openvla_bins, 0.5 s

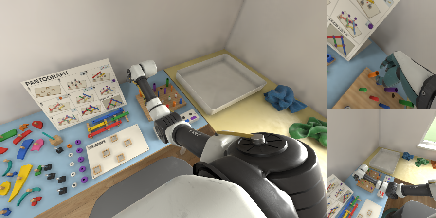R -153 -143 818, -1 57 82, -63 -64 44, 14, tips 15 26 124, 15 68 126, 7 43 73, -10 41 66, -21 39 59. Base. Head -29 54. Camera 702, 1 -57 -82

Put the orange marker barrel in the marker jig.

128 138 141 128 128 128 26 128 131 129 128 123 128 128 128 128 128 128 128 128 128 128 128 128 128 128 128
